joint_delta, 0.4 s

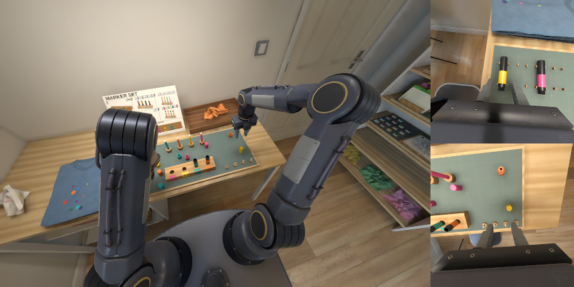R joints 11 26 8 95 -27 60 10, 476 -285 201, 0 0 -100, 1 -100 0, 40. L joints -42 56 -46 115 -24 31 121, 405 260 75, -1 50 -87, 100 2 0, 40. Torso joints 551. Base. Camera 45 -22 757, 59 -17 -79, -28 -96 0

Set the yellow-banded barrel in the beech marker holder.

L516521500499497473499500 B500500500
